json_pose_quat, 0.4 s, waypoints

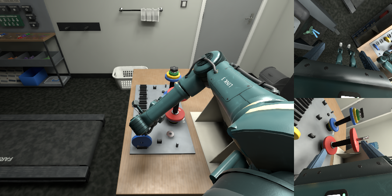R 469 -420 189, 35 -89 -30, -2 -33 95, 110. L 547 180 496, 0 0 -100, 0 -100 0, 110. Base. Head -36 39. Camera 99 -51 657, 63 -46 -63, -59 -81 0
{"right": {"position": [0.469, -0.420, 0.189], "rotation": [0.573, 0.800, 0.095, 0.153], "gripper": 0.110}, "left": {"position": [0.547, 0.180, 0.496], "rotation": [0.000, 1.000, 0.000, 0.000], "gripper": 0.110}, "base": [0.000, 0.000, 0.000], "head": [-0.633, 0.677]}

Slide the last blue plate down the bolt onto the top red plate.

{"right": {"position": [0.486, -0.378, 0.165], "rotation": [0.370, 0.920, 0.002, 0.130]}}
